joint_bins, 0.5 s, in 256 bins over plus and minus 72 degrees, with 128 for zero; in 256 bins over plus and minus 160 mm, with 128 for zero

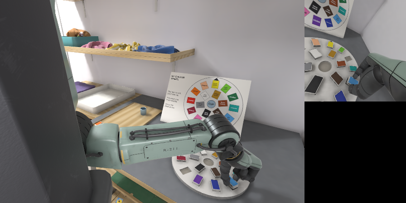R joints 89 -4 98 10 -58 -16, 137 -467 36, 0 0 -100, 26 -97 0, 10, tips 20 35 148, 21 74 150, 8 55 75, -13 51 67. Torso joints 775. Base. Camera -204 -163 484, 91 -10 -40, -11 -99 0

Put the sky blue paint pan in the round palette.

128 128 128 128 128 128 31 127 122 129 127 133 128 128 128 128 128 127 128 128 128 128 128
